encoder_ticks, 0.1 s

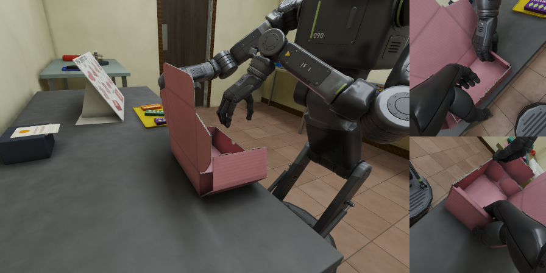R joints 44 25 -45 62 81 -78 -81, 488 -149 812, 0 0 -100, -12 99 0, 3, tips 16 48 122, 22 68 125, 3 65 123, -12 63 119, -27 67 109. L joints 43 14 -61 111 27 -97 53, 381 -29 924, -19 1 -98, -94 30 18, 60, tips 15 -9 125, 21 -84 125, 4 -85 125, -12 -85 122, -27 -87 109. Torso joints 371. Base. Camera 767 445 1143, -45 -78 -43, -88 48 5
2545,2332,1536,2755,2973,1160,1132,3,16,48,122,22,68,125,3,65,123,-12,63,119,-27,67,109,2533,2205,1355,3306,2357,948,2646,60,15,-9,125,21,-84,125,4,-85,125,-12,-85,122,-27,-87,109,371,0,0,2048

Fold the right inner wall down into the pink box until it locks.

2544,2333,1537,2758,2974,1160,1132,0,18,73,108,20,47,118,4,54,117,-12,60,119,-27,67,109,2580,2097,1284,3193,2351,927,2699,60,15,-9,125,21,-83,125,4,-85,125,-12,-85,122,-28,-87,109,371,0,0,2048
